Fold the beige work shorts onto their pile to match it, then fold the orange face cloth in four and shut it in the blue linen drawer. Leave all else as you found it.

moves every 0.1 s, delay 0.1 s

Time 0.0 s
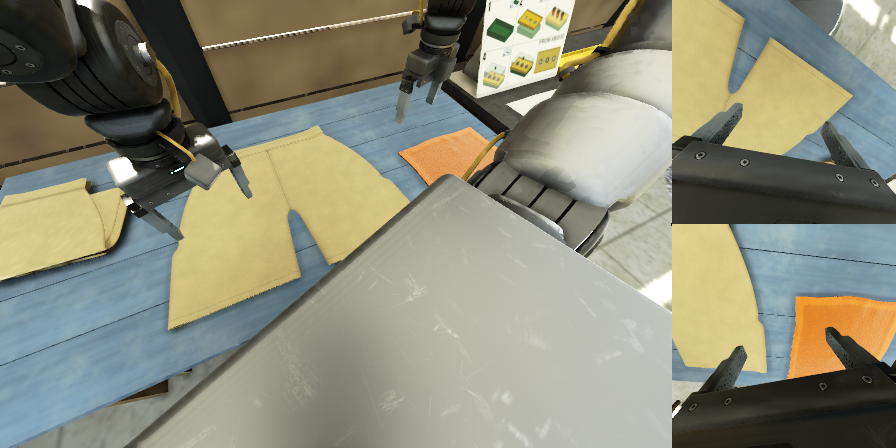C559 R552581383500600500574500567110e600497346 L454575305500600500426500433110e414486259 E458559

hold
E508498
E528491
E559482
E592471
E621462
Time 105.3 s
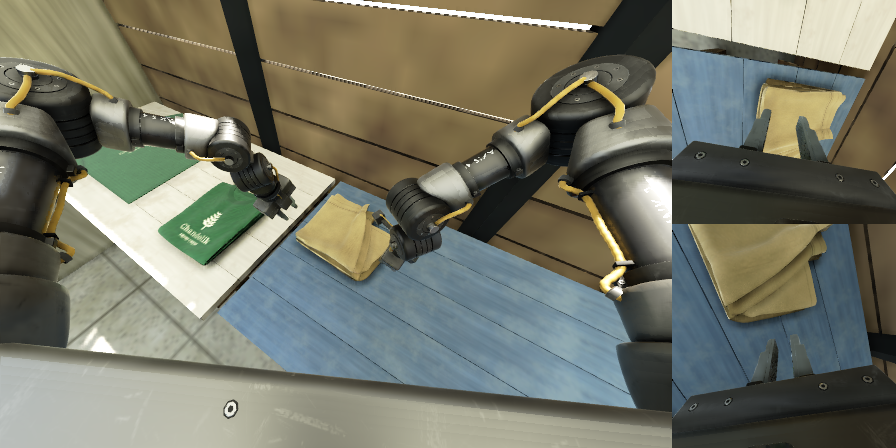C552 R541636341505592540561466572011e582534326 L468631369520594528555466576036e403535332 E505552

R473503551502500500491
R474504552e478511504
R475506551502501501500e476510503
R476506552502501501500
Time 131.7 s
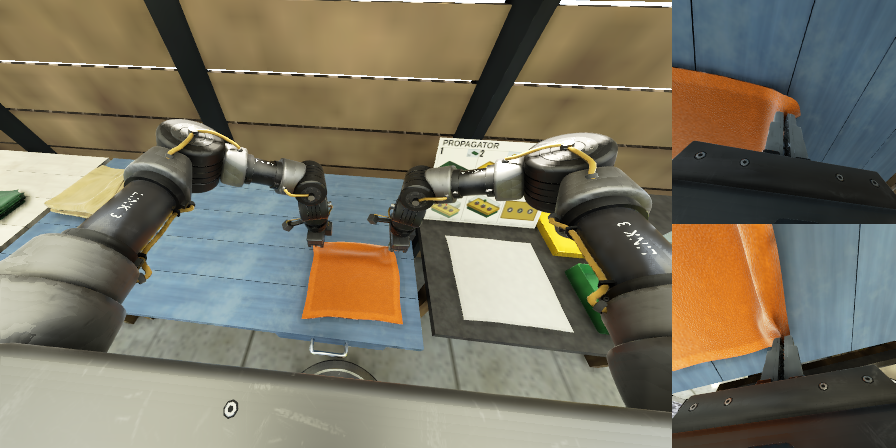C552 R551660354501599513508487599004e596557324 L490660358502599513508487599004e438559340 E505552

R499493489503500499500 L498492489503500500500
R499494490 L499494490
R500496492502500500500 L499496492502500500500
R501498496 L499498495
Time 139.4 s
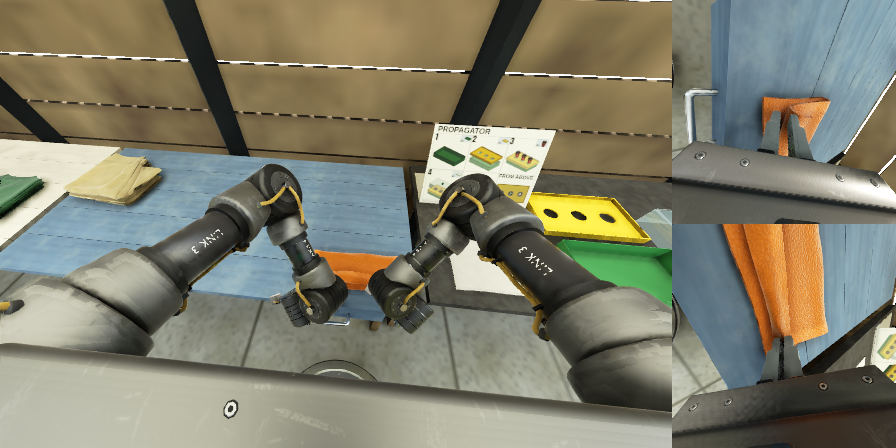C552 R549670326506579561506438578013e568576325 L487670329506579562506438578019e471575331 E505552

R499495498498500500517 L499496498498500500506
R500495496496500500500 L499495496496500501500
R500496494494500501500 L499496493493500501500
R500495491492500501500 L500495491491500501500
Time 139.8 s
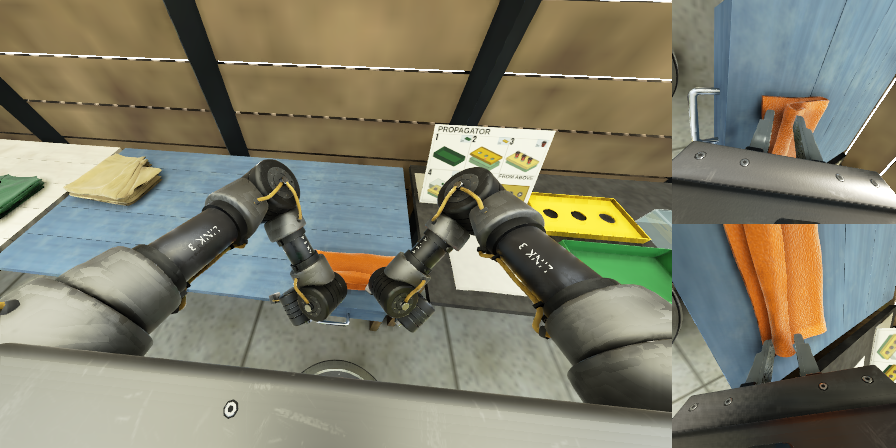C552 R549668325506581558506441581029e571572326 L486668328506581558506441581028e468572333 E505552

R499493489490500501500 L499493489491500501500
R498490488489500501500 L499490488490500501500
R498486488488500501500 L499486488488500501503
R499481490488500501500 L499481491487500501500
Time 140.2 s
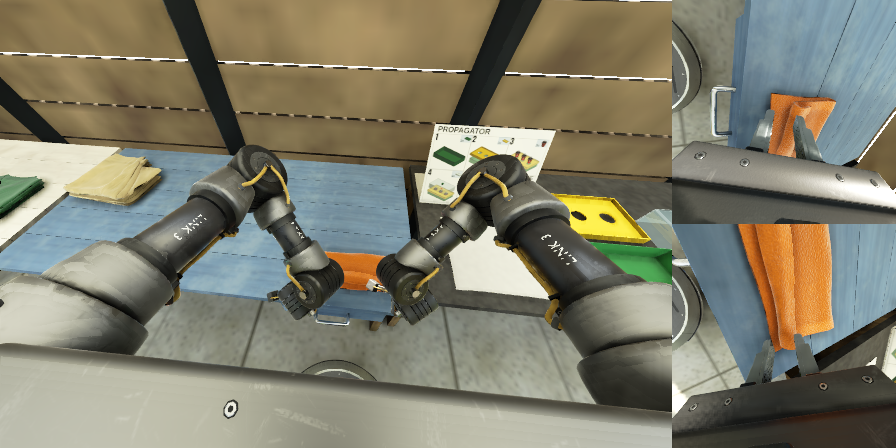C552 R548665321505588546507453588029e578565327 L486665324504588547507453588028e461565336 E505552

R499475494488500501500e522466501 L500475494487500501500e477468509
R500469499488500502500e525460500 L500469499488500501500e474461508
R500468502488500502500 L501468502489500501500e475463506
R500478502492500501500 L501478502492500500500e480474503
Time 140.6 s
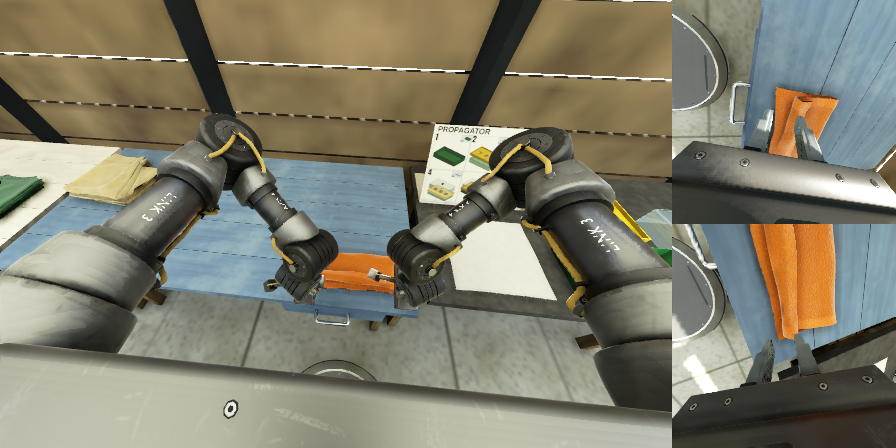C552 R548654319503595531508469595029e588550327 L486654322503595531508469595031e451551339 E505552

Le491490501
hold
R500500501
L500499500
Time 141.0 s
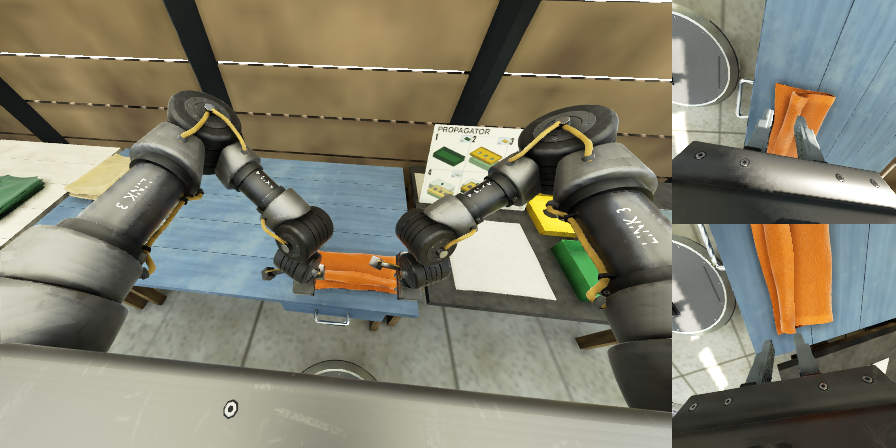C552 R548651319502597526508474596029e589548326 L486651322503597526508474596031e449549340 E505552

L500499500
hold
R501500501
hold
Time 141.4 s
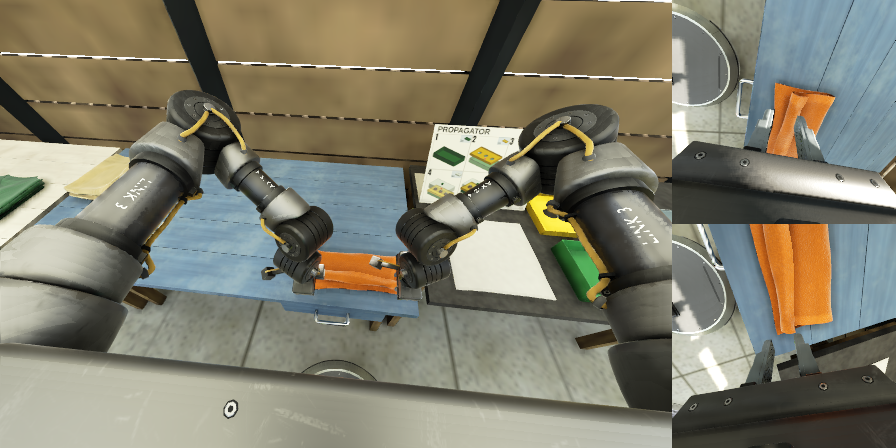C552 R548651319502596526508474596029e590548326 L486651323503597526508474596031e449549340 E505552

hold
hold
R498502507498500501491 L503502508499500500489
R496504515497500502481 L506504517497500499479
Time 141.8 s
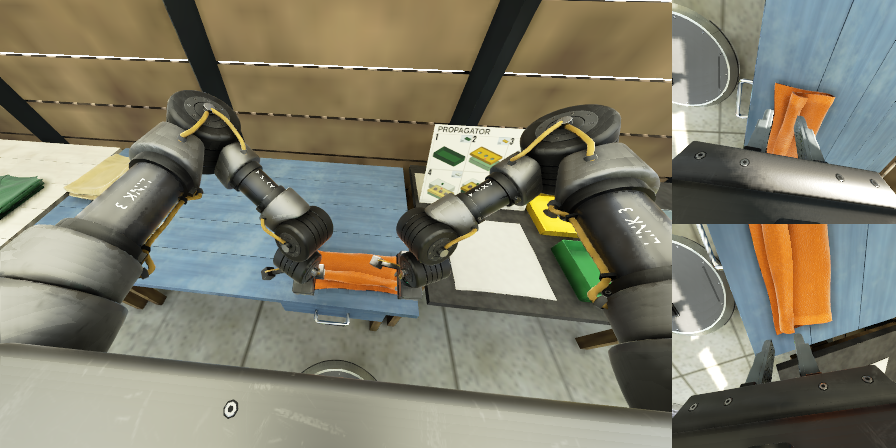C552 R548651320502597526507474596029e591548326 L486651323503597526508474596031e448549340 E505552

R496505522496500502500 L508506524495500499500
R495507524495499502483 L508507527494500498478
R494508525494499503500 L509509527494501498500
R494510524494499504500 L509510527494501498500
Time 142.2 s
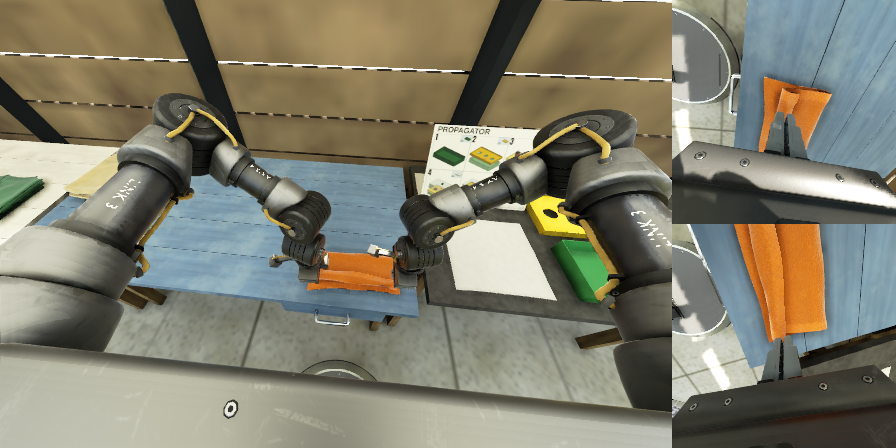C552 R547653327500598521508479598000e595549325 L489653331504598520507480598000e442550340 E505552

R495513522494500504500 L510512525493501497500
R495515521494500504500 L510514523493500497500
R495517518493500504500 L508517520493500497500
R496518514493499504500 L506518516493500498500
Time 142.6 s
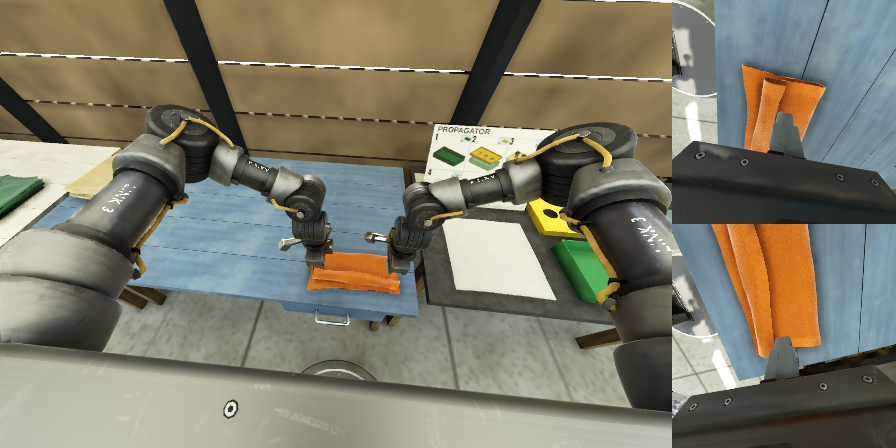C552 R544659338494599510508490599000e598555324 L493659343508599509508490599000e438556340 E505552

R496518510494499504500 L505519511493500498500
R497518506494500503500e496511500 L504518508493501498500
R497518503494500503500 L503518504494501497500e504512499
R498517501495500503500 L502517501495500498500e503511498
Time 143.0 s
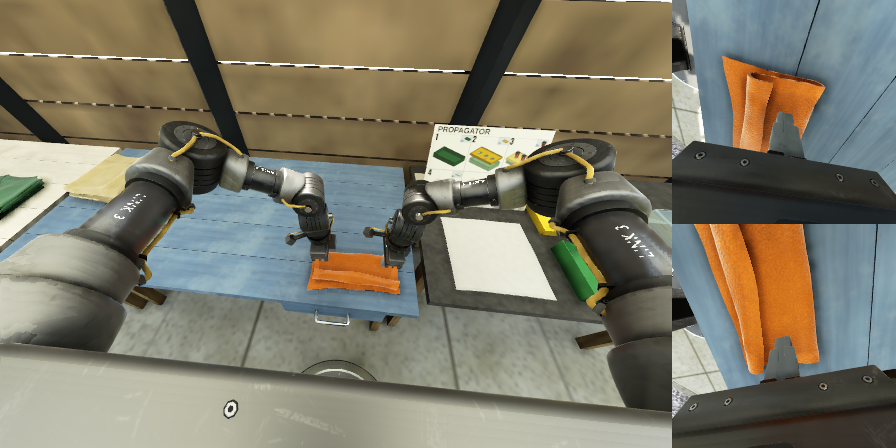C552 R543666342489599501508500600000e596560324 L495666347511599498509501600000e439562339 E505552

R499516500496500503500 L501516499495500498500
R499513498497500502500 L501513498496500499500
R499508494498500501500 L500508494498500499500
R499503490 L500502490
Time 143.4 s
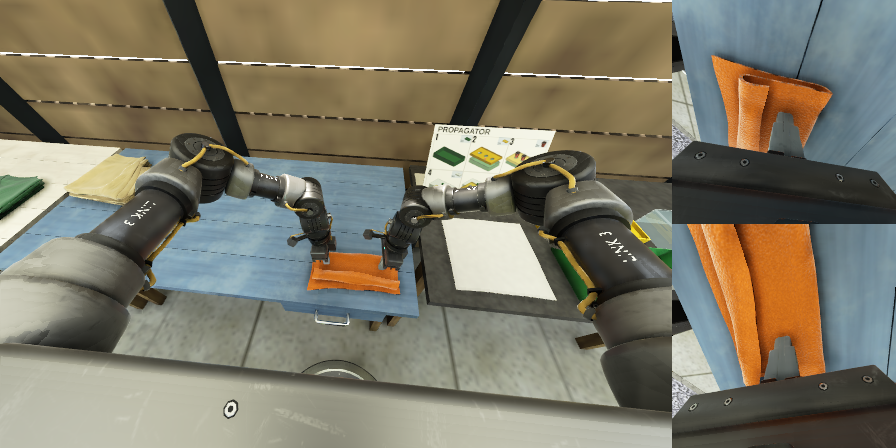C552 R542673341486599495507506600000e595565323 L496673347513599492509507599000e440566338 E505552

R499500488 L498500487
R499499488 L498499486
R499499488 L499500487
R499500489 L499500488
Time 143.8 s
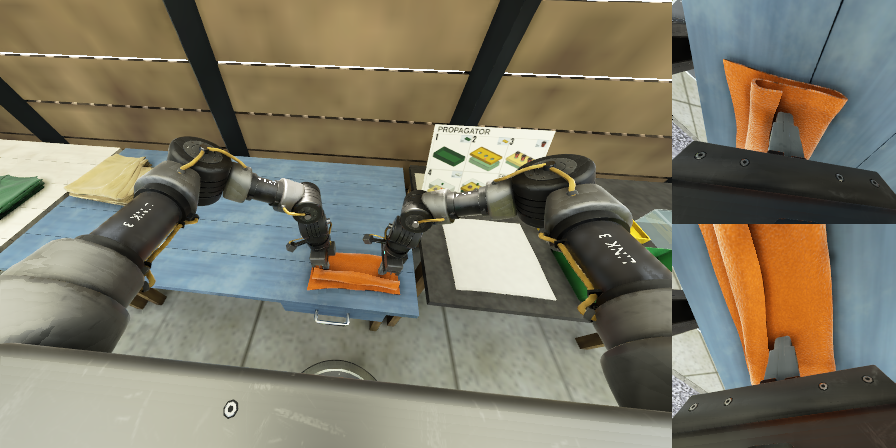C552 R542673337485599495507506600000e597565323 L496673342513599492509507599000e438567338 E505552

R499500489 L499500488
R499500488 L499500487
R498500488 L499500487
R499500488 L499500487
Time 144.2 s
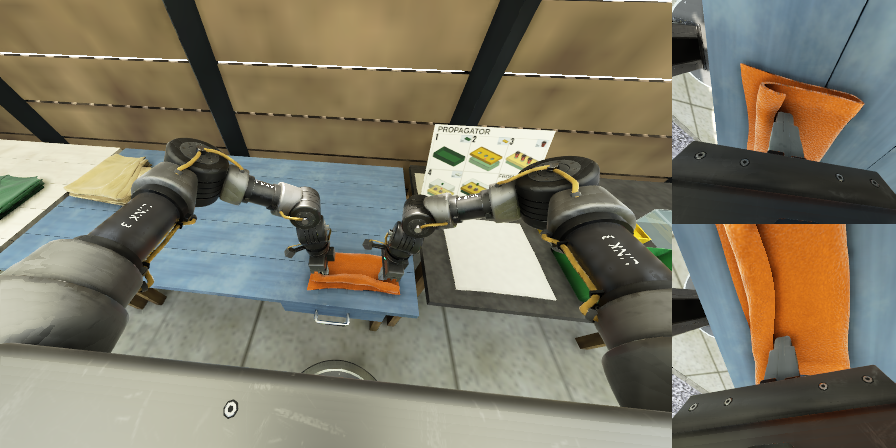C552 R541673332486599495507506600000e598566322 L495673337513599492509507599000e436568338 E505552

R499500488 L499499487
R499500488 L498500487e501497501
R499500489 L498500487e501497501
R499500489 L499500488e499500500
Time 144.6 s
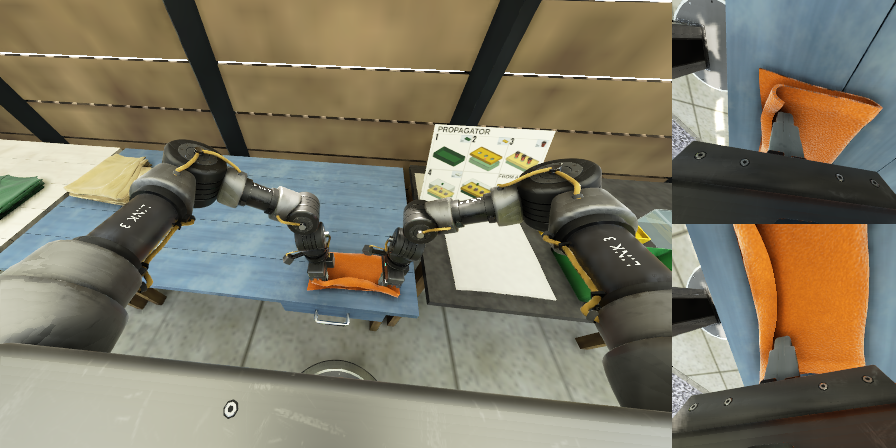C552 R541673327485599495507506600000e599567322 L494673331513599492509507599000e436567338 E505552

R499499489 L499500488e498503499
R498500488 L499500487
R499500488 L498500487
R499499488 L499499488
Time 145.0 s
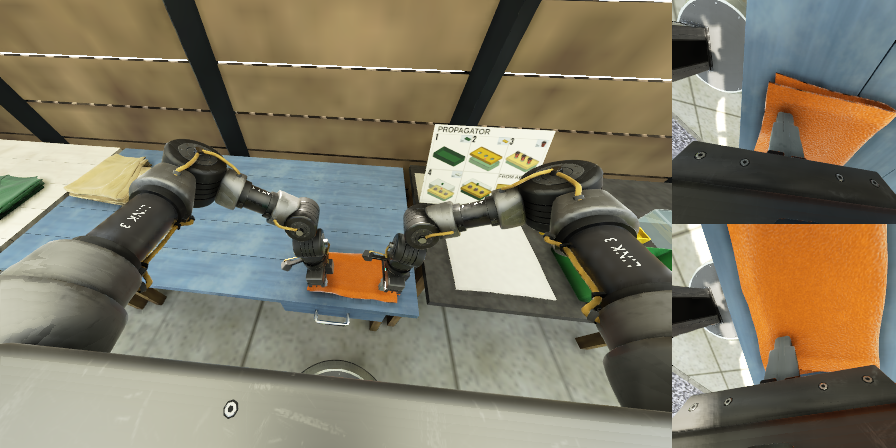C552 R540673323485599495507506600000e600568321 L494673326513599492509507599000e435568338 E505552

R499494489e500495501 L499494489
R499488490e500490502 L499488490
R499479492e502485502 L499478492
R499471495e504479502 L499471494
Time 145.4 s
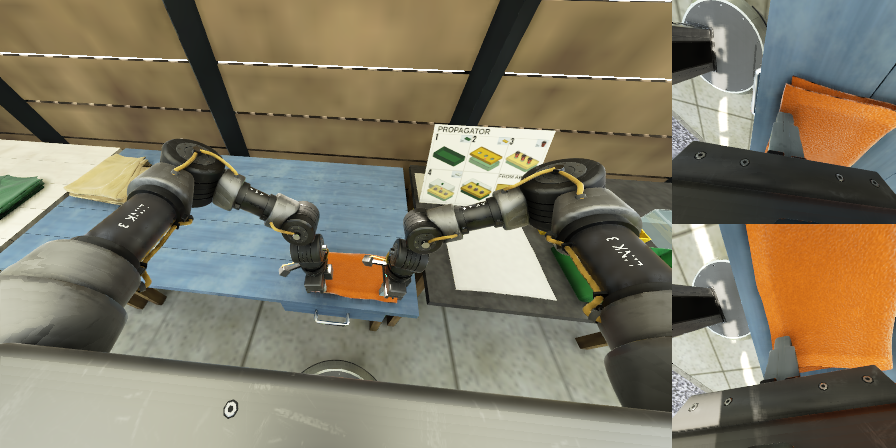C552 R540670318486599495508506600000e600564322 L493670322513599492509507599000e434565338 E505552

R500464498e505472502 L500464498
R501462501e503468502 L500463500
R500474501e501479501 L501474501
hold
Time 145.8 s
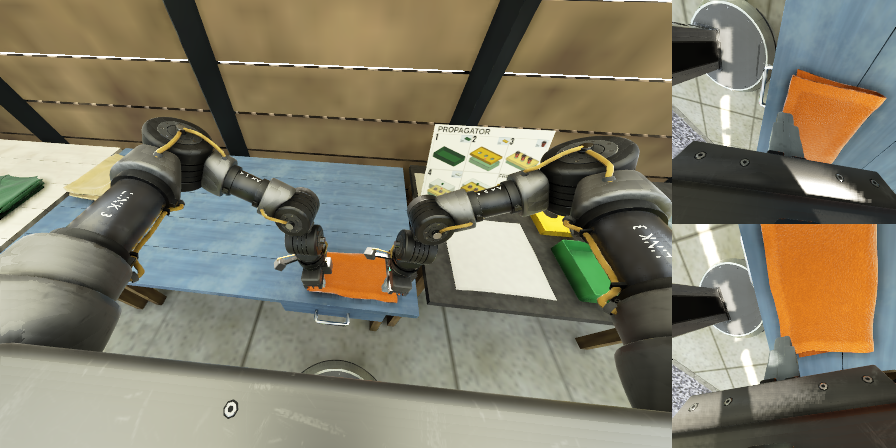C552 R540655318485599495507506600000e602553323 L493655321514599492509507599000e433555340 E505552

hold
hold
hold
hold
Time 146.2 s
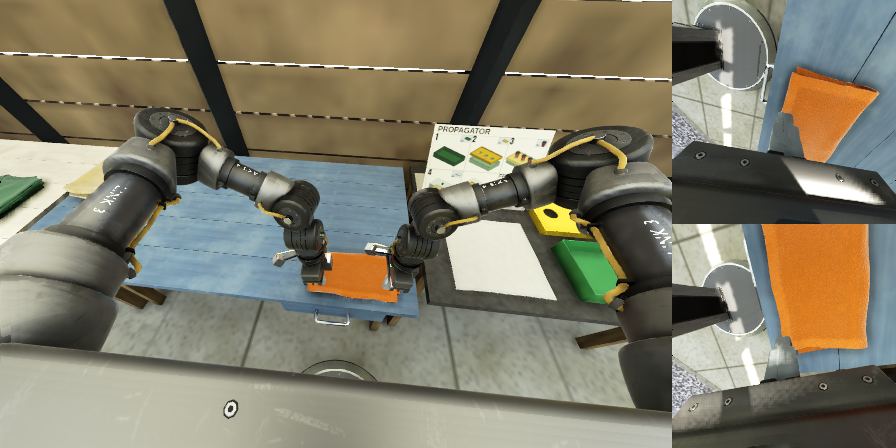C552 R540654318486599495507506600000e602553322 L494654321513599492509507599000e433555340 E505552

hold
hold
R499500500
hold
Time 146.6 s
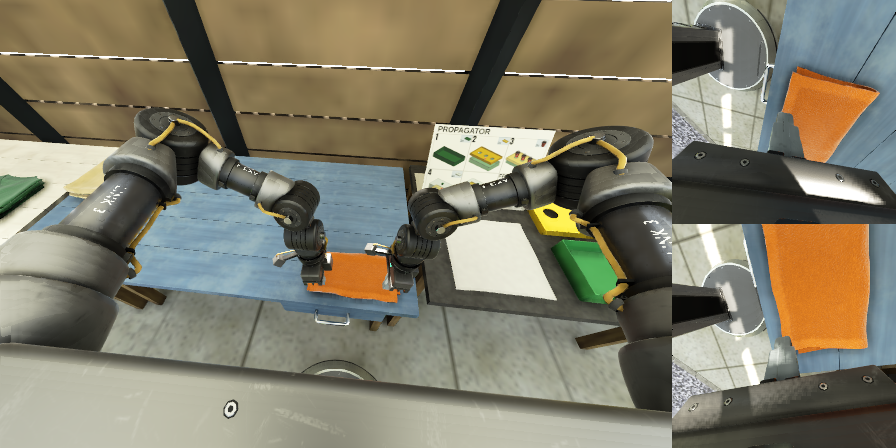C552 R540654318486599495507506600000e602553323 L494654321513599492509507599000e433555340 E505552

hold
hold
R502499507500500499500 L497497500500502500500
R504498514 L494494501501504500510
R505499519501500498500 L491491501501506500507
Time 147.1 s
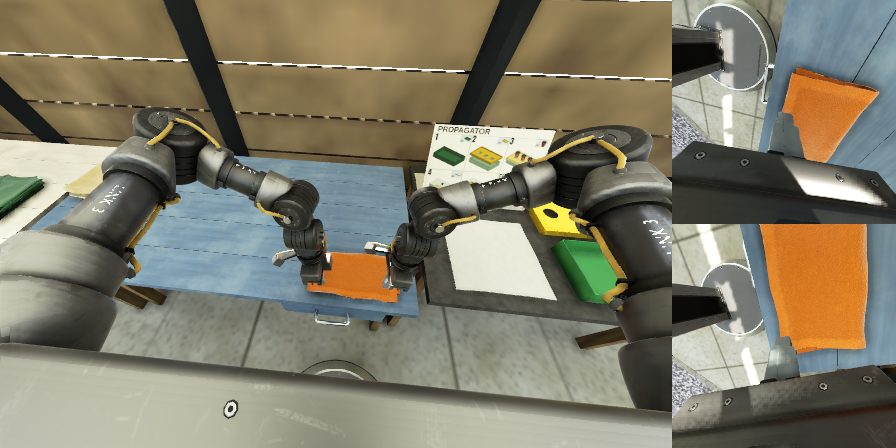C552 R540654320486599495507506600000e602552323 L492653321513599492511506599000e432554340 E505552

R506501520502500497500 L490490501501507500509
R506503521502500497500 L488489502502508500500
R506505522501500496500 L486489503502508500509
R506509521501500496500 L483488504502509501500
